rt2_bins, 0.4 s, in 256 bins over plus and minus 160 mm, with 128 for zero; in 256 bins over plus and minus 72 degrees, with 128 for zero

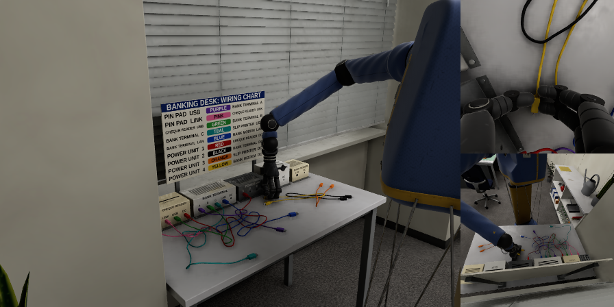R 681 -424 8, -8 16 -98, -72 68 17, 5, tips 0 -16 157, 15 10 159, -15 12 160. Camera 118 1081 721, 44 -85 -29, -89 -45 -2

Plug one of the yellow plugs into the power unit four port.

0 127 128 161 128 128 124 255 128 129 128 128 127 127 128 128 128
